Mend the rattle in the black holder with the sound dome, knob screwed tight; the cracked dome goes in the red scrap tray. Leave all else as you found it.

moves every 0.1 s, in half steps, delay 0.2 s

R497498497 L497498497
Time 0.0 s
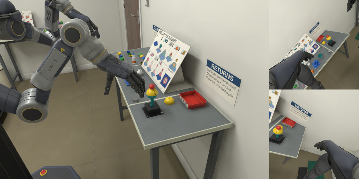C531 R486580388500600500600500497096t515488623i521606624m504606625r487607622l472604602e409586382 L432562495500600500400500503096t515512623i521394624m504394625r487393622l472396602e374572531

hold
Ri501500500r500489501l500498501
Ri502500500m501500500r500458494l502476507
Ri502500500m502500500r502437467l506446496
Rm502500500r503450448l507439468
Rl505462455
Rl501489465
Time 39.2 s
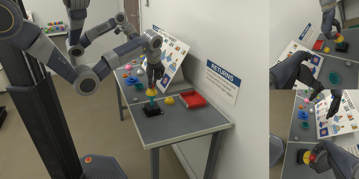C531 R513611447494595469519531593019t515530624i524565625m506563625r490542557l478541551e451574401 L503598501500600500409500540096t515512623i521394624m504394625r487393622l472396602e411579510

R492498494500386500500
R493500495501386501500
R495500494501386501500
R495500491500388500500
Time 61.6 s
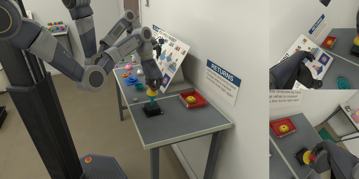C531 R513611447485595527546531417019t515530624i524565624m506563625r490543556l478542551e456571399 L515598507500600500401500516074t515498624i524409625m507409625r490460566l479461559e446586466

R492500500500588500500
R494498500500562500500
R497498500500534500500
hold
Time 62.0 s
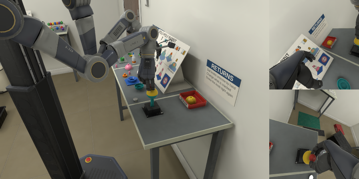C531 R513611447508595529475531408019t515530624i524565624m506563625r490543556l478542551e457566408 L515598507500600500401500516074t515498624i524409625m507409625r490460566l479461559e446586466

hold
R499498496t504516495i498490497m500494498
R499496496501494499500t501506498i499496499m500498499
R500496497501474499500t500499500i500501500m500501500e505504485
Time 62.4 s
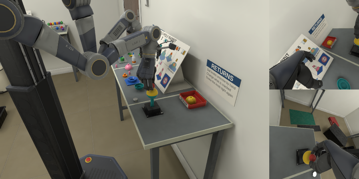C531 R513611447512595528461530413019t515530624i524565624m506563625r490543556l478542551e458565410 L515598507500600500401500516074t515498624i524409625m507409625r490460566l479461559e446586466

R500496497500450500500t500498500i500502500m500502500
R503498497500420500500t500498500i500503500m500503500
R504498499500398500500t499497500i500504500m500504500
R504500499500388500500t500495500i500505500m500505500r500499502l500499501
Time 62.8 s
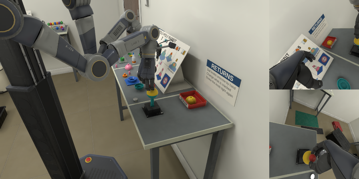C531 R513611447507595530479531407023t515528624i524567625m506564625r490543556l478542551e458566407 L515598507500600500401500516074t515498624i524409625m507409625r490460566l479461559e446586466

R503500500500386500500i500502500m500504500r500498506l501497503
R501500501500386500500r500499504l500499504
R501498504500386500500i500500501r500498506l500499503
R500498506500386500500m500501501r500499505
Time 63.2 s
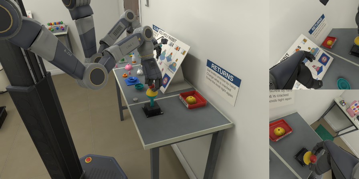C531 R514611447483595526552531420032t515523624i524571625m506570625r490542558l478541552e457571398 L515598507500600500401500516074t515498624i524409625m507409625r490460566l479461559e446586466

R498498504500386500500r500499505l501498503e505508455
R498498504500386500500r500500502l501498503
R497498503500386500500r500500501l501499503
R496498504500386500500
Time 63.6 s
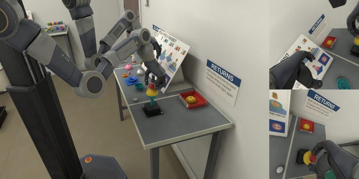C531 R514611447470595507592531477034t515522624i524571626m506571625r490540564l478540555e456574389 L515598507500600500401500516074t515498624i524409625m507409625r490460566l479461559e446586466

R493498504500386500500
R494500503501386499500l500501501
R493500501503386500500
R492498500500386500500
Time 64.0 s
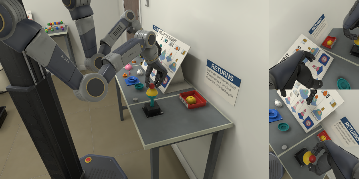C531 R514610448477595479571532563034t515522624i524571626m506571626r490540566l479538558e459572384 L515598507500600500401500516074t515498624i524409625m507409625r490460566l479461559e447586466

R492498497500386500500
R493498498500386500500
R492498497500386500500
R492498497500386500500
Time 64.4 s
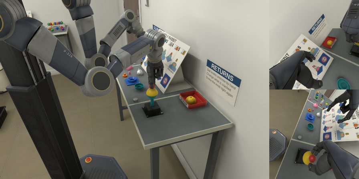C531 R513611447500595469500531595034t515522624i524571626m506571626r490540566l479539559e466567383 L515598507500600500401500516074t515498624i524409625m507409625r490460566l479461559e447586466

R492500494501386501500
R493498493501386501500
R496498493500386500500
R496498493501386499500e519464524
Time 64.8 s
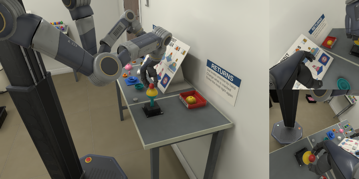C531 R513611447523595479428531562034t515522624i524571626m506571626r490540566l479539559e472559388 L515598507500600500401500516074t515498624i524409625m507409625r490460566l479461559e447586466

R496498493500392500500
R499498493500414500500
R499500496500438500500
R499500496500468500500
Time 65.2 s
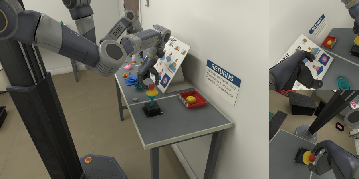C531 R513610447531595504406531488034t515522624i524571626m506571626r490540566l479539559e476552393 L515598507500600500401500516074t515498624i524409625m507409625r490460566l479461559e446586466

R499498499500490500500
hold
hold
R495500497500502500500t500503501i500495500m500495500
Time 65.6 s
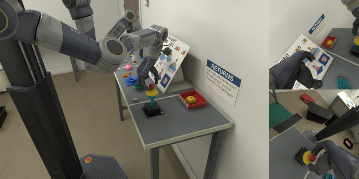C531 R513611447528595512413531461034t515522624i524571626m506571626r490540566l479539559e476551394 L515598507500600500401500516074t515498624i524409625m507409625r490460566l479461559e446586466

R493502495500504500500t500509501i500494500m500494500
R496502496500506500500t500504500i500494499m500494499
R497500497501506499500t500506500i500495500m500495500
R497498500501506499500t500505498i500497499m500497499
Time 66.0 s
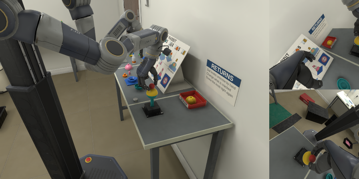C531 R513611446528595512412531463024t515527625i524567626m506567626r490540566l479539559e476551394 L515598507500600500401500516074t515498624i524409625m507409625r490460566l479461559e446586466

R497498500500510500500t501514496i499494498m500494497r500501498l500500498
R497498500500528500500t502522493i498490497m500491496r500500497l501500497
R496498501500550500500t502521493m500490496r500500497
R497498503500578500500t502521493i498489497r500500497l501501498
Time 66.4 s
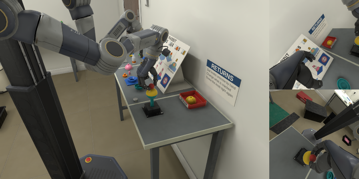C531 R513611447529595509410531470020t515529624i524564625m506564625r490541565l479539558e476551394 L515598507500600500401500516074t515498624i524409625m507409625r490460566l479461559e446586466

R497498503500600500500r500500497l500500498
R498498504501610499500t503520494i499489497r500500497l500500498e490526471
R500500503501612499500t503519494i499490497r500500497l500500498
R500498503500614500500
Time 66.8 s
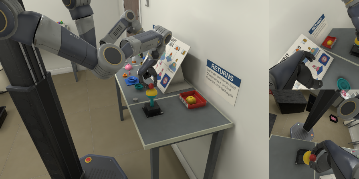C531 R513611447529595490409531528019t515530624i523564625m506564625r490540561l479540555e474555392 L515598507500600500401500516074t515498624i524409625m507409625r490460566l479461559e446586466

R503498503500614500500t502517495i498491498m500491497r500501497l500501498
R504498502500612500500t502516495i498492497m500492497l500501498
R503498500499612499500t502515495
R501498499499614499500t502514496i499492498r499501499l500501499
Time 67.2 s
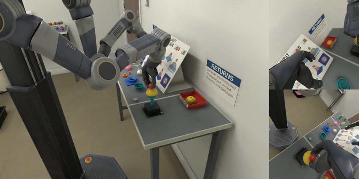C531 R513611447512595472461531587019t515530624i524564626m506564625r490541558l479540553e470562385 L515598507500600500401500516074t515498624i524409625m507409625r490460566l479461559e446586466

R503498497501614499500t502515496
R503500497500614500500t502517495i499491498r499502499
R502500496500612500500
R500500494500612500500t502516495i498492497
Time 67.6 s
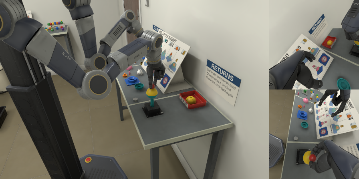C531 R513611447490595471530531590019t515530624i524564625m507564625r490542556l478541551e462570382 L515598507500600500401500516074t515498624i524409625m507409625r490460566l479461559e446586466

R500498494500614500500t502515496i498493498
R499498493497614500500t503514496m499493498e492504521
R499498493499614499500
R497500494500612500500
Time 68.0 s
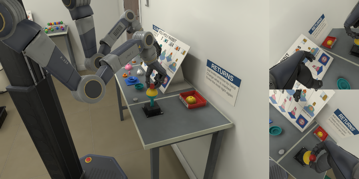C531 R513611447471595488588531537019t515530624i524564625m507564625r490543556l478542551e456574385 L515598507500600500401500516074t515498624i524409625m507409625r490460566l479461559e446586466

R495500494500612500500
R493498493500614500500
R495498494500614500500
R493498495500612500500
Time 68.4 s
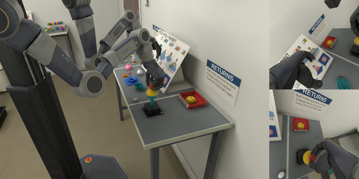C531 R513611446474595516581531450019t516529624i524564625m506564625r490543556l478542551e456574391 L515598507500600500401500516074t515498624i524409625m507409625r490460566l479461559e446586466

R492498497500612500500t501513496i499493498m500494497
R492498497500614500500
R492498500500610500500e512472537
R493498498500586500500
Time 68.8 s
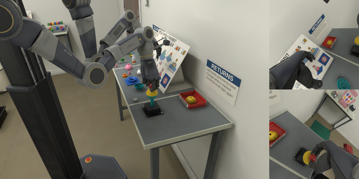C531 R513611446495595530516531406019t516529624i524564625m506564625r490543556l478542551e456570402 L515598507500600500401500516074t515498624i524409625m507409625r490460566l479461559e446586466

R496498498500560500500t501515496i499492498
R496498498500532500500
hold
hold
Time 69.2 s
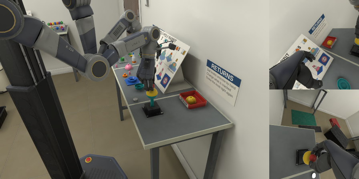C531 R513611446512595528462530412019t516530624i524564625m506564625r490543556l478542551e458566408 L515598507500600500401500516074t515498624i524409625m507409625r490460566l479461559e446586466

Rt501511497i499494498m500495498
R499498499501492499500t500504499i500498499m500498499
R499498499501472499500t500499500i500501500m500501500
R500498497500450500500t500498500i500502500m500502500
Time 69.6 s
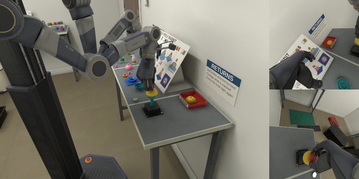C531 R513611446513595528461530413019t515530624i524564626m506564625r490543556l478542551e458566409 L515598507500600500401500516074t515498624i524409625m507409625r490460566l479461559e446586466

R502498496500422500500t500497500i500503500m500503500
R503500497500398500500t500496500i500504500m500504500
R504500499500388500500t500495500i500505500m500505500r500498504l500499502
R504498502500386500500r500499503l501498505
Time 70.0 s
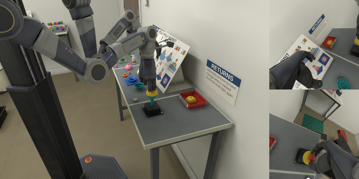C531 R513611446499595531505531405026t515526624i524567625m506567625r490543556l478542551e457568405 L515598507500600500401500516074t515498624i524409625m507409625r490460566l479461559e446586466

R503498503500386500500r500498507l500499504
R501500504500386500500
R500500506500386500500r500500504l500500502e501510453
R498498504500386500500i499500500r500500502
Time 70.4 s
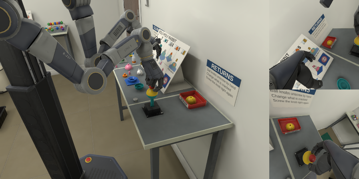C531 R514611446476595519575531441034t515522624i524571625m506571625r490541562l478540555e456573396 L515598507500600500401500516074t515498624i524409625m507409625r490460566l479461559e447586466

R497498503500386500500r500500502l501500502
R496500504500386500500
R496498504500386500500l500500502
R496498504500388500500r500500501l500500501
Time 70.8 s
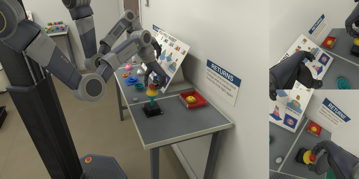C531 R513611447469595494593531518034t515522624i523572625m506571625r490540565l478540557e456574387 L515598507500600500401500516074t515498624i524409625m507409625r490460566l479461559e447586466

R494498503501388499500
R493498501501386499500l501499501
R492498500500386500500
R490498498500386500500
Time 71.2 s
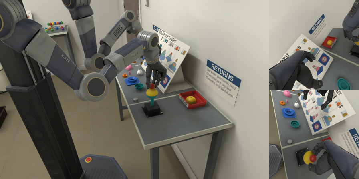C531 R513611447484595473549531582034t515522624i523572625m506571625r490540566l478540559e460572383 L515598507500600500401500516074t515498624i524409625m507409625r490460566l479461559e446586466

R490498498501386501500
R492500497501386501500
R493498495500386500500
R493498495500386500500e533456524
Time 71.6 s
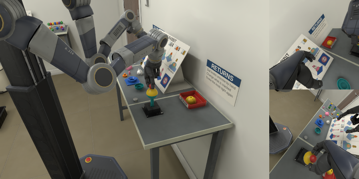C531 R513611447509595470470531590034t515522624i523572625m506571625r490540566l479539560e467566384 L515598507500600500401500516074t515498624i524409625m507409625r490460566l479461559e446586466

R495498494500386500500e528456526
R496498493500386500500
R496498493501386501500
R498500491501390501500
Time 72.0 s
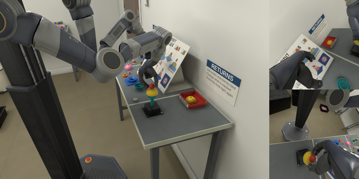C531 R513611447529595487412531537034t515522624i523572625m506571625r490540566l479539560e473557389 L515598507500600500401500516074t515498624i524409625m507409625r490460566l479461559e447586466

R499500493500412500500
R499498496500438500500
R497498497500468500500
hold
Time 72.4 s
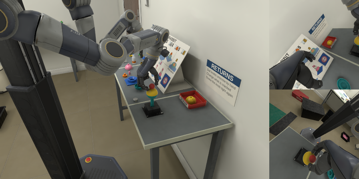C531 R513611446529595509410531469034t515522624i523572625m506571625r490540566l479539560e476552393 L515598507500600500401500516074t515498624i524409625m507409625r490460566l479461559e446586466

hold
Rt500504500i500496500m500496500
R497498497500504500500t500505500i500495500
R497498497500506500500t500505500i500495500m500495500
R497500500501506499500t500504500i500495500m501495500
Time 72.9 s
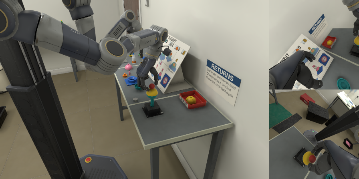C531 R513611446528595512413531462033t515523624i523571625m506570625r490540566l479539560e476551394 L515598507500600500401500516074t515498624i524409625m507409625r490460566l479461559e446586466

R497500500501506499500t500504500i500495500m501495500
R496498498500510500500t500501500i500499500m501500500
R497500500500528500500t500509498i500497499m499497499r500500498l500500499
R497500503500550500500t501518495i499493498m499494497r500500497l501500497
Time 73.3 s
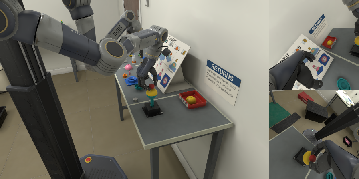C531 R513611446529595511411531466023t515527625i523564626m507565625r490540566l479539560e476552394 L515598507500600500401500516074t515498624i524409625m507409625r490460566l479461559e446586466

R497500503500578500500t502521493i499491497m499491496
R497498503500600500500t503516495i499492497m500493497r500500497l501501497e493518477
R498498504501610499500t503515496i499492498m500492498r500500497
R500500503501612499500t503513497l500500498
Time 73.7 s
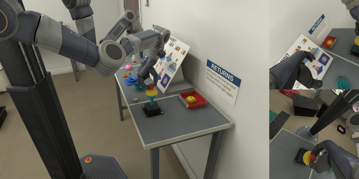C531 R513611447531595500405531500019t514530624i524564625m506564625r490540564l479539557e475554393 L515598507500600500401500516074t515498624i524409625m507409625r490460566l479461559e446586466

R501498501500614500500t503514496m500492497r500500497l500500498
R501498501500614500500l500500498
R504500502500614500500t503516495r500501497l500501498
R503498500500612500500t502513496i499494498m500495498r500501497l500501498
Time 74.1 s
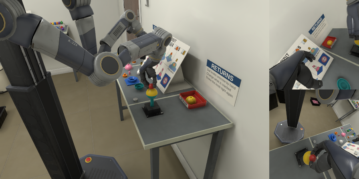C531 R513611447521595477436531570019t515529624i524563625m506564625r490540561l479540555e471560387 L515598507500600500401500516074t515498624i524409625m507409625r490460566l479461559e447586466

R501498499500612500500t502514496i498493498m499494498
R503498497499614499500t502512497i499494498m499495498r500501498l500501498
R503500497499614499500t502511497e473524494
R503500497500612500500r500501499
